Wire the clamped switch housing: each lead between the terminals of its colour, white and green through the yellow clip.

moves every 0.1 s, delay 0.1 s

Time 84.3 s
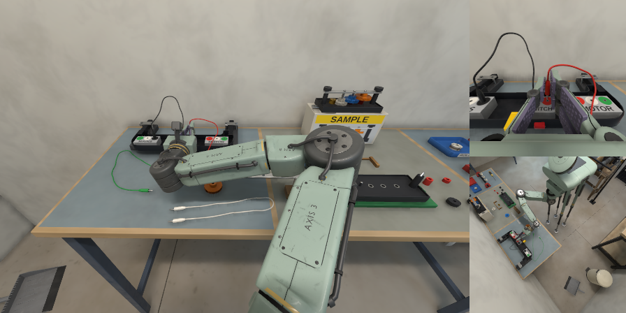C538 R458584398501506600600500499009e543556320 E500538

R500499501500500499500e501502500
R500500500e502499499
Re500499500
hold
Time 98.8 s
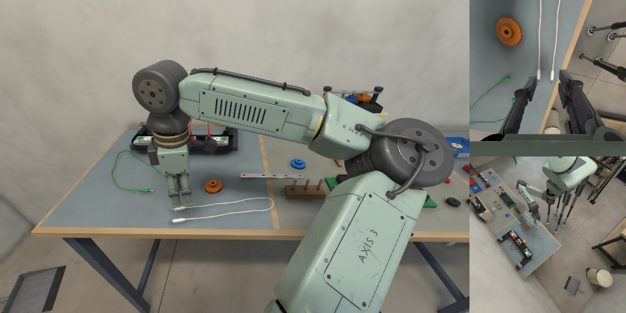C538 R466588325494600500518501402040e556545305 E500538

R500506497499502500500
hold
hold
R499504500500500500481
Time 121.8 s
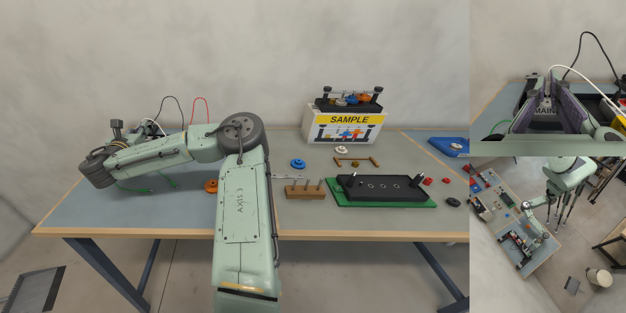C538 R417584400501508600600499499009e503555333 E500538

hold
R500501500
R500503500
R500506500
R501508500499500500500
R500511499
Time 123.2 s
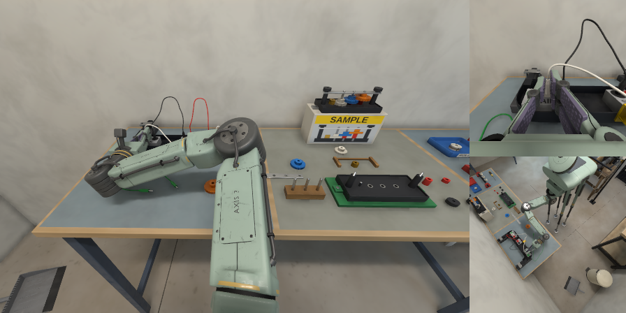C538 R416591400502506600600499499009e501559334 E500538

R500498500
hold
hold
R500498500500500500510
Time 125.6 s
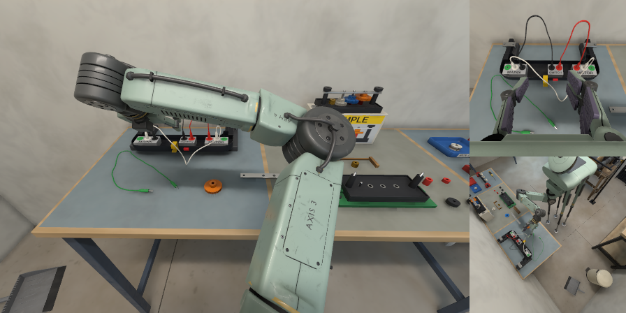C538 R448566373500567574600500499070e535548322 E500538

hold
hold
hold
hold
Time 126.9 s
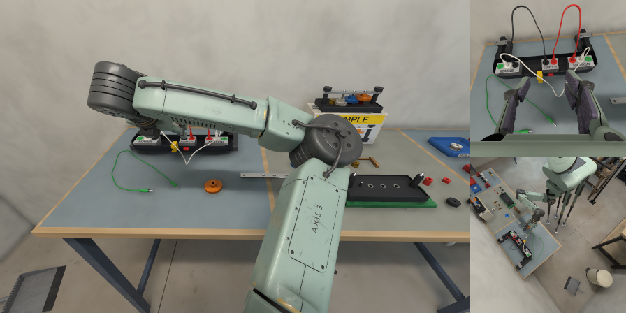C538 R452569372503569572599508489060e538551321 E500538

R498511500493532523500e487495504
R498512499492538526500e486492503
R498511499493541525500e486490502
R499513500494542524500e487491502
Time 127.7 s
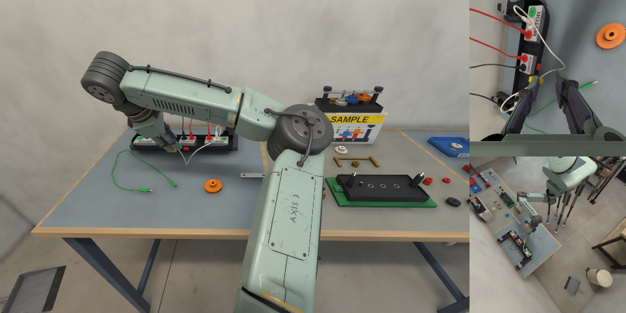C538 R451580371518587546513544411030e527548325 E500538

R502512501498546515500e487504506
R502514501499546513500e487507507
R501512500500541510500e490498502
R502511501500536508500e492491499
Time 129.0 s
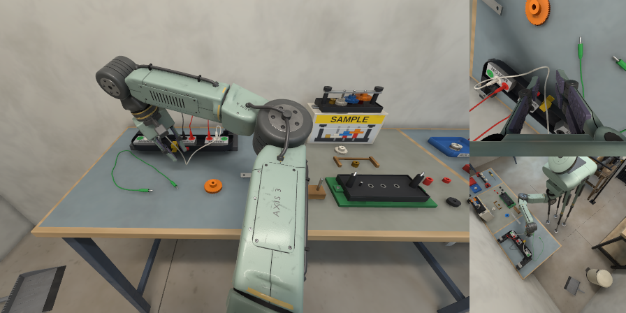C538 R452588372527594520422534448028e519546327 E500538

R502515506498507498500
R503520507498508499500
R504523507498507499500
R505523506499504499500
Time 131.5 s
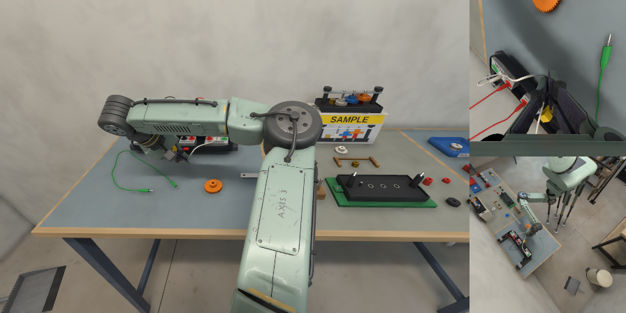C538 R457597374534580549435558452001e523547326 E500538

R504500487521483489500e510496494
R503501488517487490500e508505500
R503501492512491493500e503501499
R502500494509494495500
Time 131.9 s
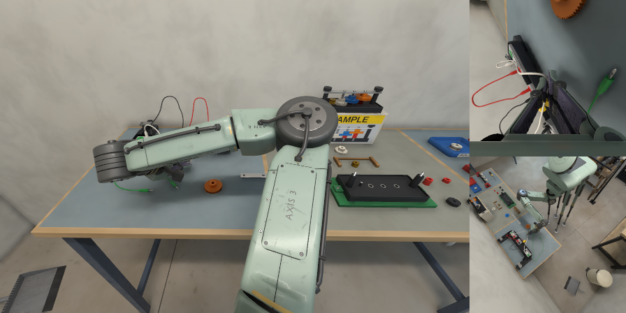C538 R458597369530556577456580459001e528543323 E500538

R501500497
R500501499501499499500
R500500500
hold
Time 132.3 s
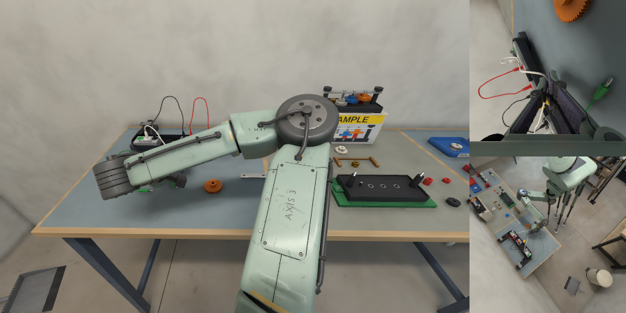C538 R458597368529551581460583462001e528542322 E500538

hold
hold
R501501502497499501500
R501503504492497502500
R503505506485495504500
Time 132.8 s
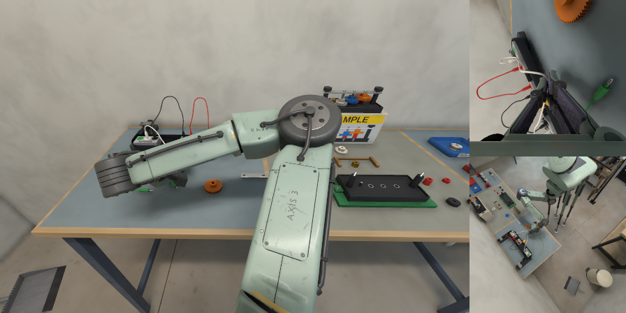C538 R459598368528554580460582459001e529543322 E500538

R503507508479492506500
R504508510474490508500
R505509511471488509500e529524494
R505509512469487509500e520525498
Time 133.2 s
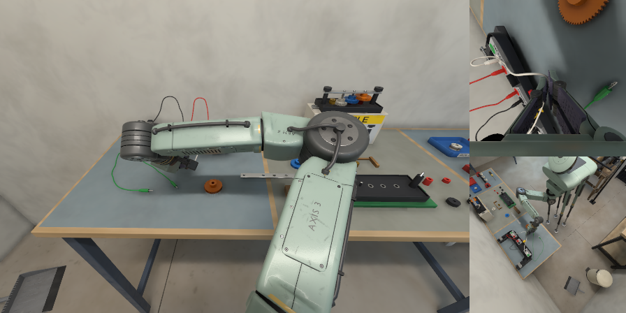C538 R460601372513578561460560431001e539549320 E500538

R506508512469486507500
R506507514472485503500
R507506515477484499500
R507505516485484496500
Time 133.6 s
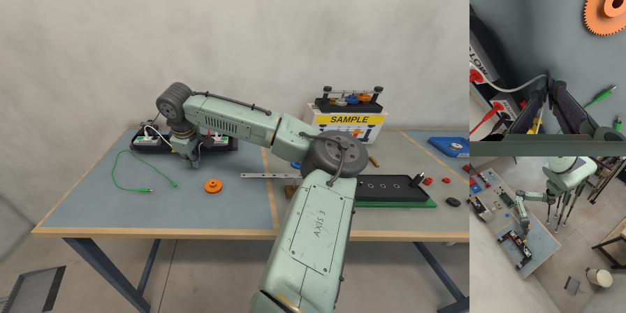C538 R463604377498597523473522406001e544559321 E500538

R509503518491485495500
R509501517498488496500
R508500515502491498500e497496501
R506499510503494499500e501497499
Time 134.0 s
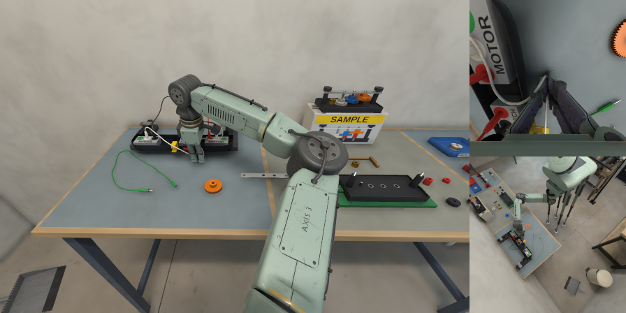C538 R466605384500599512494512401001e538562325 E500538

R504499506502496499500
R502500503
hold
hold
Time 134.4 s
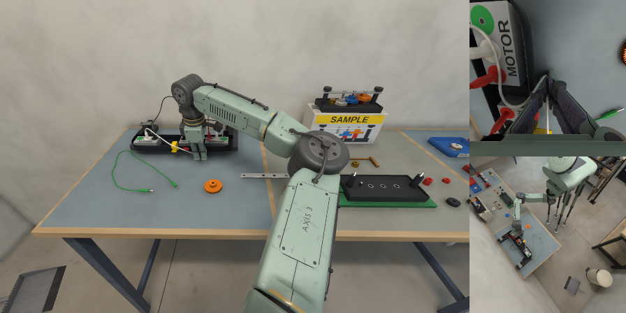C538 R468604387500599514499514401001e538561324 E500538

R499500498500502500500
R497500495500503500500
R495500491500506500500
R493500488500509500500
R491500485500511500500
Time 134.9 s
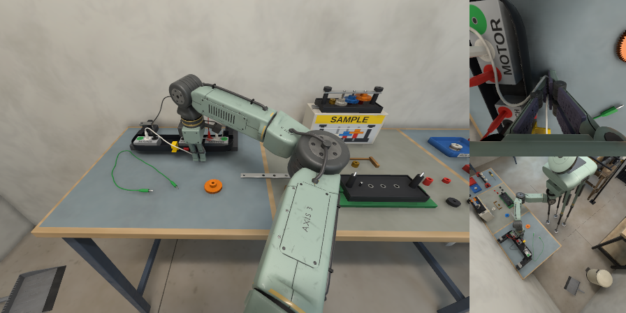C538 R466604384501599514492514401001e538560324 E500538

R489500483500512500500
R488500482500513500500e496493500
R488501483500512500500e495492500
R488501485500511500500
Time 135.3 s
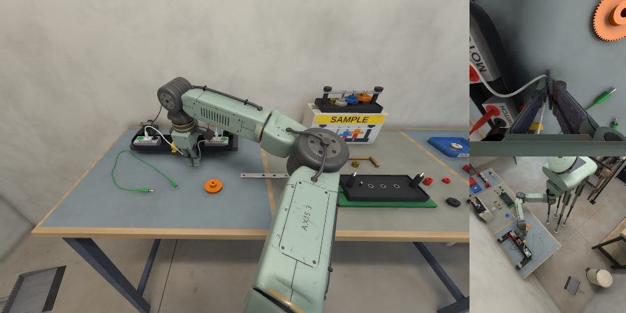C538 R462604378503599514477514404001e537559324 E500538

R489501487499510500500
R493500490499507500500
R496500494500505500500
R498500497
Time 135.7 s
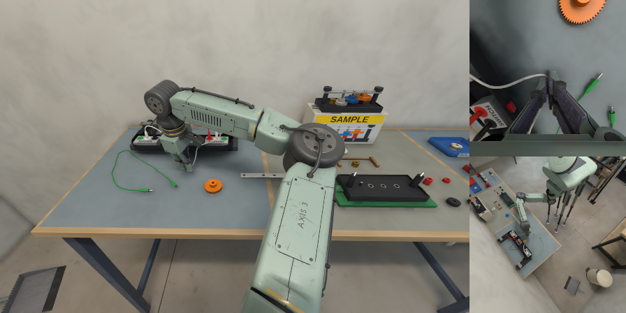C538 R458605372505599513463514408001e535557325 E500538

hold
hold
hold
R500500500502500499500
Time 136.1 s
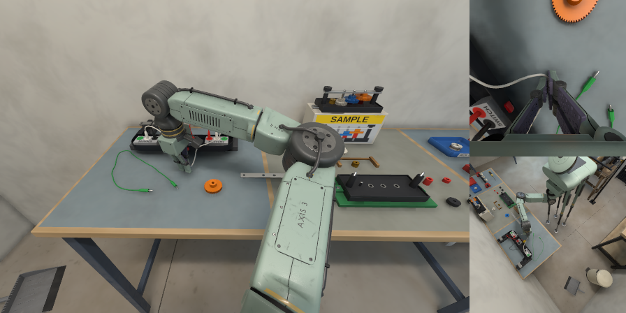C538 R457605372505599513461514409001e535557325 E500538

R500500500506501497500
R501500499511503495500
R503500498516504492500
R503501498520505490500e494479495
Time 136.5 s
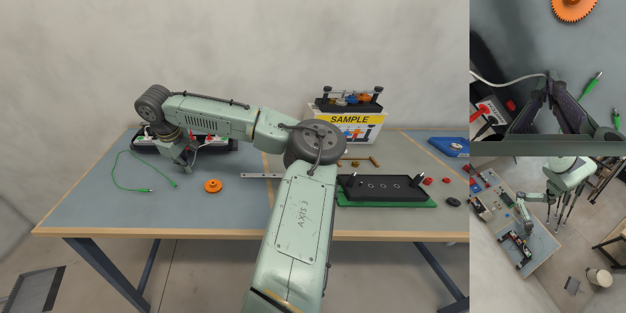C538 R458605371511596524460527412001e535555324 E500538

R503500498522506489500
R503500498521506490500
R503500498518505491500
R502500498513503493500
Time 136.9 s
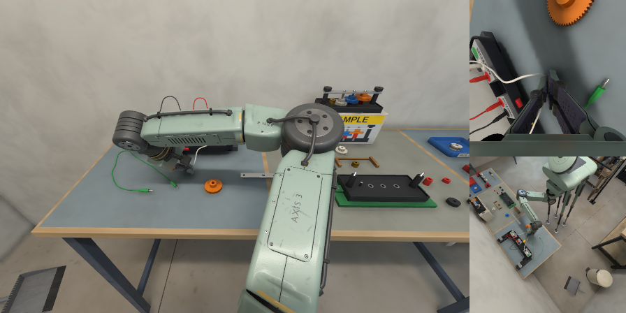C538 R459605371528582550460558429001e531547323 E500538

R501499498508502496500
R501499499504501498500
R500500500
hold
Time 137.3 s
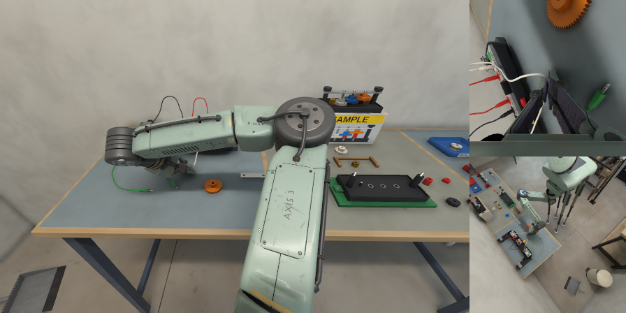C538 R460605370534574558462567436001e527544323 E500538

hold
R500500499502500499500
R499499498504500498500
R499497498507500496500e491500503
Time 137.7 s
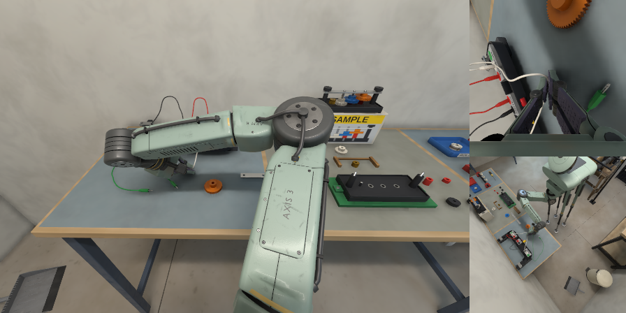C538 R459605370535573559463569438001e527544323 E500538

R500496498510500494500e489505506
R500497498512500493500e487504506
R500497499512500493500
R500497500509500494500
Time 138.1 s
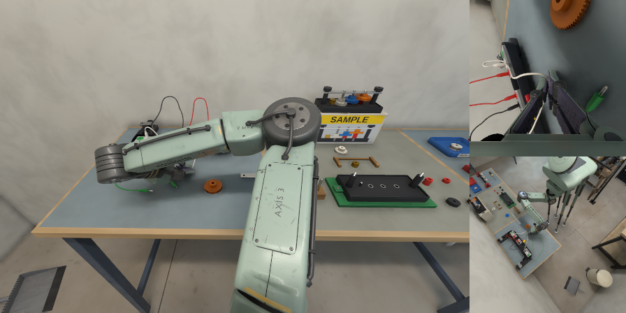C538 R459604369540560569469580449001e523545325 E500538

R501498500506500496500
hold
R500499500
hold
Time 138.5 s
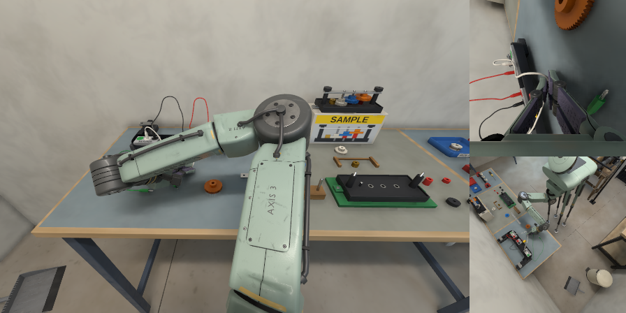C538 R459603369543553573473585455001e519544326 E500538

R500500500
hold
R501499500
R501498500
R501496500
R502495501
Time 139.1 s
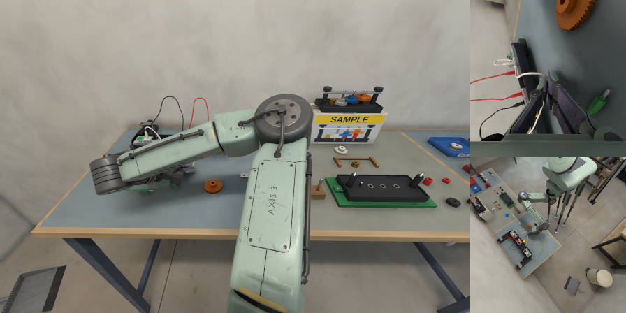C538 R460602369543553573473585454001e520543325 E500538

R504495503500499500500
R504497505500498500500
R505500506498497501500
R504503507496497502500
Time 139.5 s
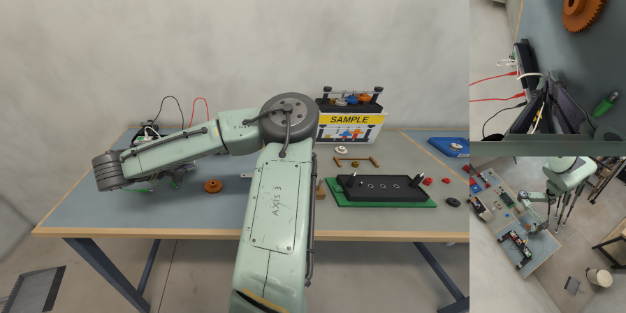C538 R461601370542553574473585454001e522543324 E500538

R504506508491496504500
R503507509487495506500
R504506510483492508500e530523497
R504505512479490509500e534529497
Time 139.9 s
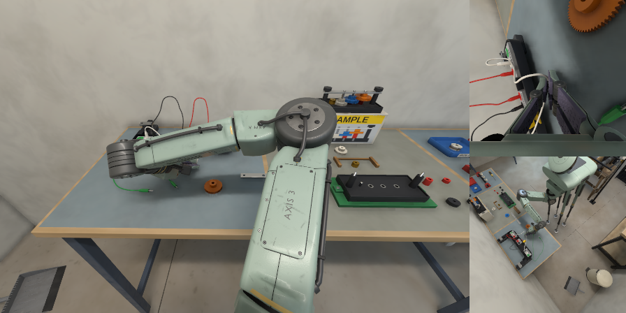C538 R463603373535564569472577443001e529545323 E500538

R506504513476487509500
R505502514475485508500
R506501515476484507500
R506502516477484506500
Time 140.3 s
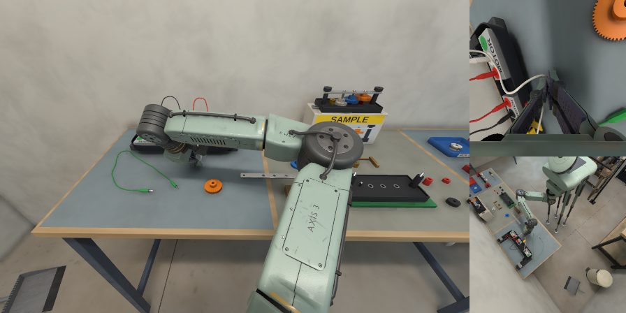C538 R465604380512589544478545413001e542558321 E500538

R505502515480486504500e496506504
R504500514484487502500e490501506
R503499509489491501500e491501505
R503500506493494501500
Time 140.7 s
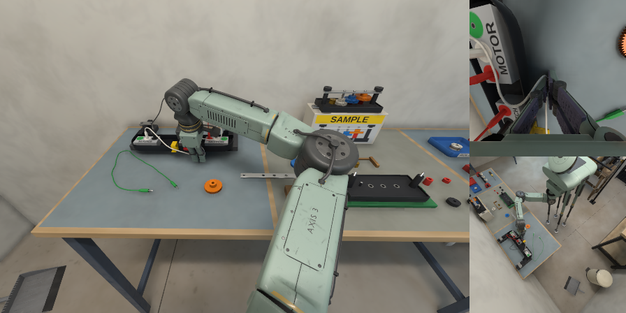C538 R467605385501598521493521402001e540560323 E500538

R502501503497497500500
R501500501
hold
R500500500500500500500
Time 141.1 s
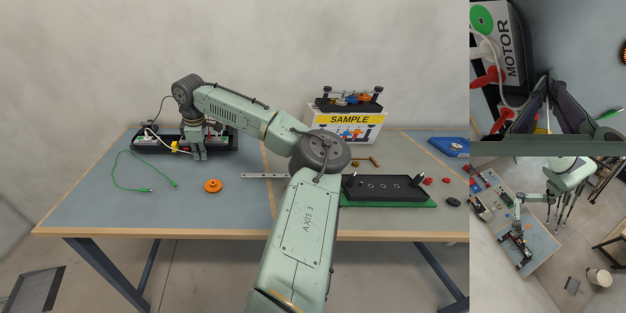C538 R468604387500599514499514401001e539560324 E500538

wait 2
R499501501500500499500
R498501501499500498500
R497502500498500497500
R496502500498500497500
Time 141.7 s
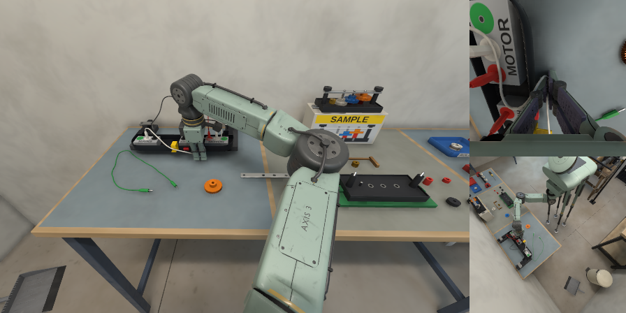C538 R467605387501599514499514401001e537560325 E500538

R496502500498500497500
R497501500
R498501500
hold
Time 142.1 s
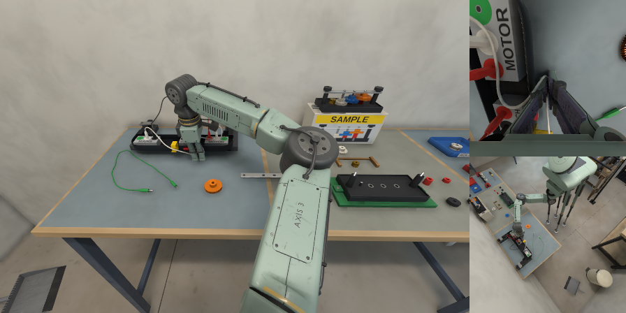C538 R466605387505599511499511401001e534560326 E500538

hold
R500500500503500500500
R500499500507500500500
R501498499512500501500
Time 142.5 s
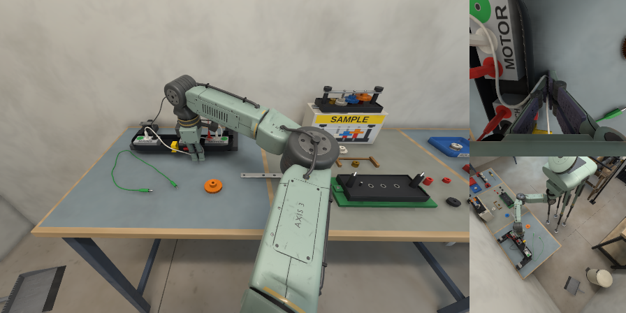C538 R465606387505599514499514401001e534560326 E500538

R501498498518500502500
R502499498523500502500e528495483
R502498499526499502500
R502498499526499502500
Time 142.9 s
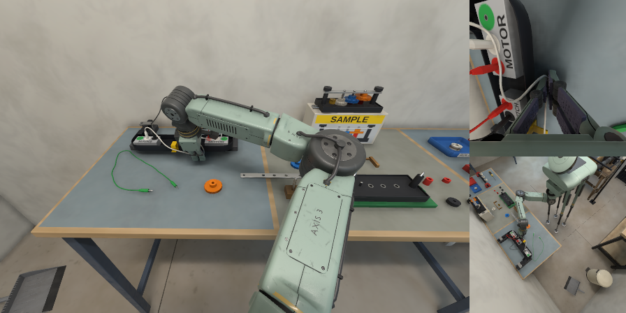C538 R466605386503591541499541409001e543559321 E500538

R503499499526499501500
R503499499524500501500e516500488
R503499499521500501500
R503499500515500500500
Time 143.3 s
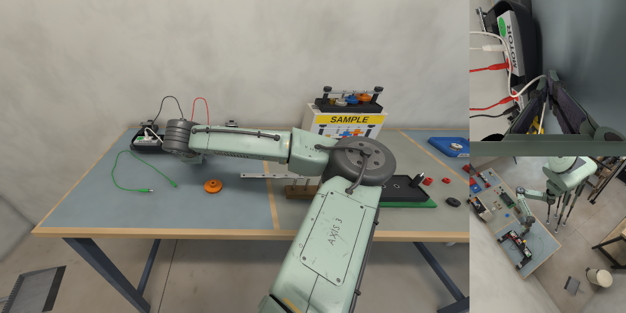C538 R467604386501570571499571430001e552558315 E500538

R502500500509500500500
R501500500504500500500
hold
hold
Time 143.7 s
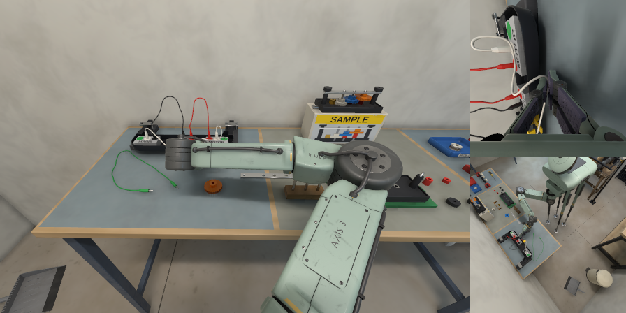C538 R468604386501561579499579439001e554560313 E500538

R500500500500500500500
hold
R500500500502500497500
R501500501503500495500
R501501501504500493500
R503501501505500493500
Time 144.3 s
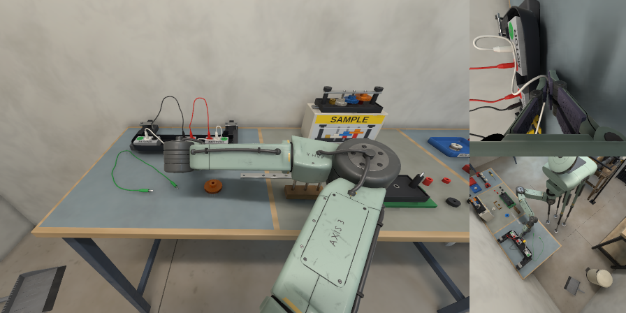C538 R468604386503559580502580440001e553559314 E500538

R504501500505499493500
R504500500504499495500
R504500500503500497500
R503500501
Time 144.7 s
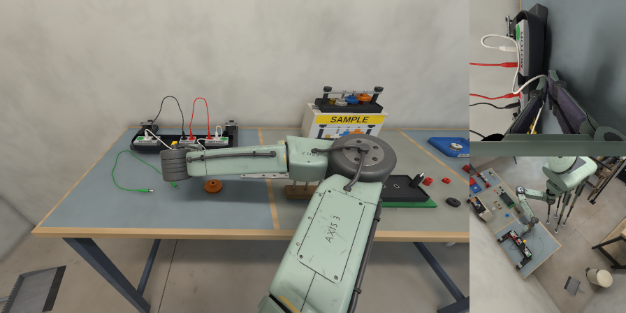C538 R469604386508553584510584447001e552557315 E500538

hold
hold
hold
R500501497500502501500
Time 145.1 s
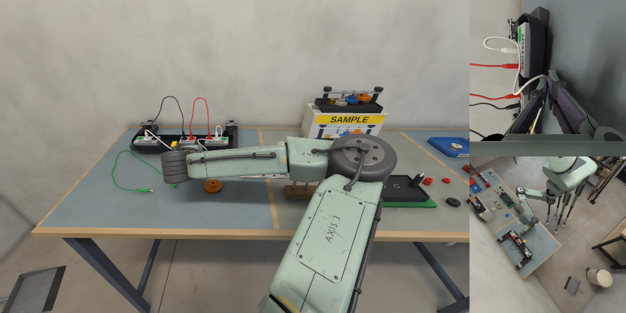C538 R470604386508552585511584447001e552557314 E500538

R500501494500505503500e495498503
R499501489499510505500
R498501484499514506500
R495502480499517506500
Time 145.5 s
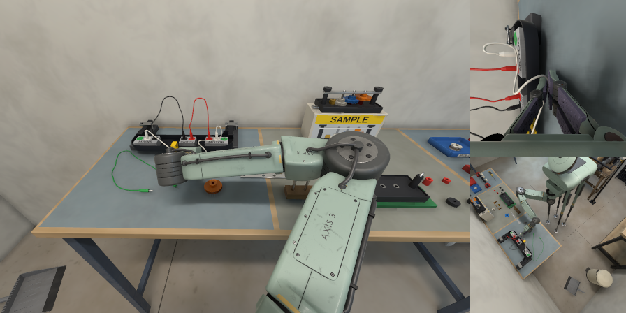C538 R470605383514553583500584446001e550556316 E500538

R494501479499518506500
R493501480499518505500e470503518
R493501482500517503500e467493515
R493501485500514501500e469488511
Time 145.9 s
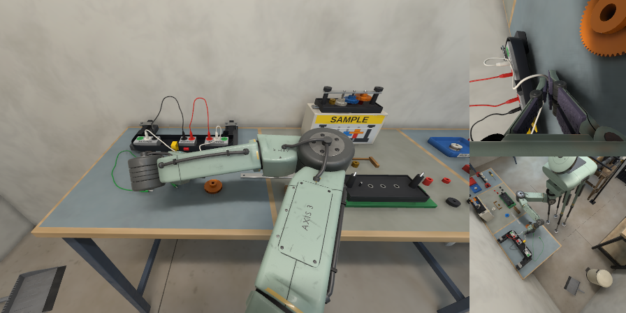C538 R467605374530556577480583448001e540559323 E500538

R494500488500511500500e475489508
R496500492500508500500e482491505
R497500495500504500500e488491501
R498500497500502500500e494494500
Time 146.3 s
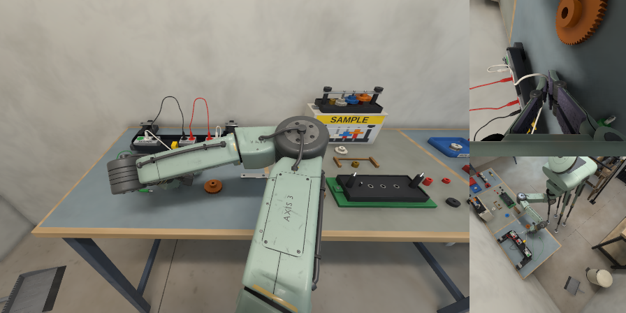C538 R465605370540556573472583452001e529554327 E500538

hold
hold
hold
R501500502500499500500
R502500503500498500500
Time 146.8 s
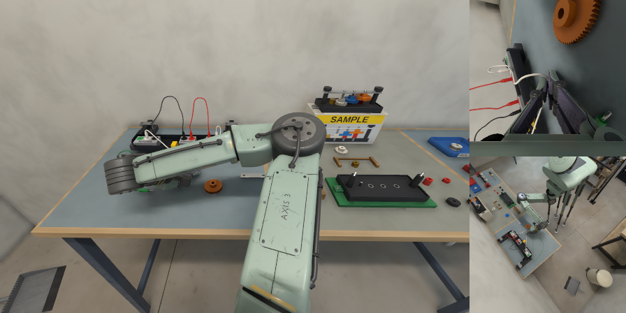C538 R464605369541556572472583452001e528552327 E500538

R504500505500497500500
R505499507500495500500
R506499510499492500500
R506500512499490500500
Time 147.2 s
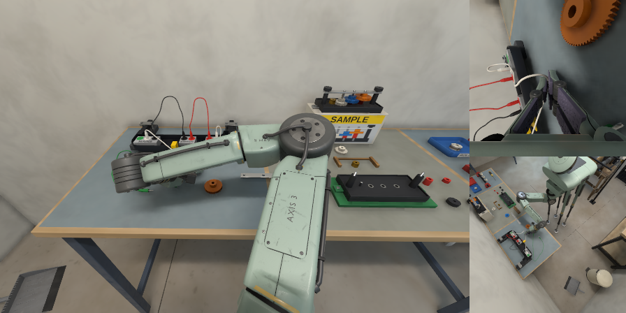C538 R466605372537556574475583450001e531552325 E500538

R506500514498488501500
R506500516497486501500
R507500518497484501500e532500481
R505499518497483501500
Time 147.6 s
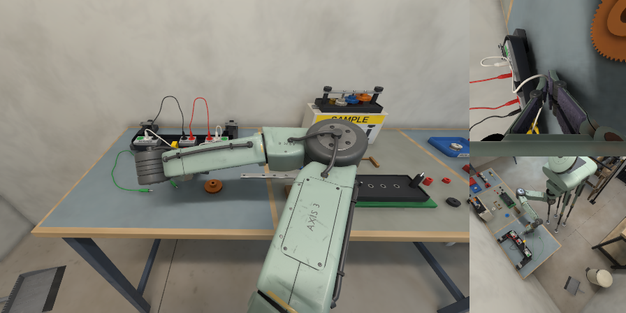C538 R469605378522559578484581443001e542552320 E500538

R504499516496484501500
R503499515496485501500
R502499511497489501500
R502499507498493500500
